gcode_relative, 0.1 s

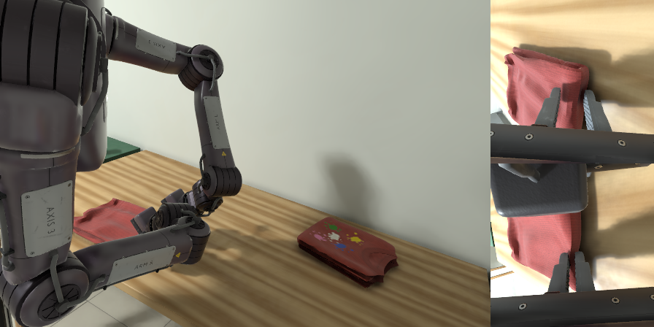R 213 173 27, -29 65 -70, 48 -53 -70, 7. L 288 246 27, -40 57 -72, 49 -54 -69, 30. Base. Camera 125 -623 581, 38 85 -37, 92 -36 12

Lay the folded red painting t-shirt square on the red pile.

T1 G91 G1 X0.0 Y0.0 Z0.0 A0.0 B0.0 C0.0 S6.8
T2 G91 G1 X0.7 Y-1.0 Z0.6
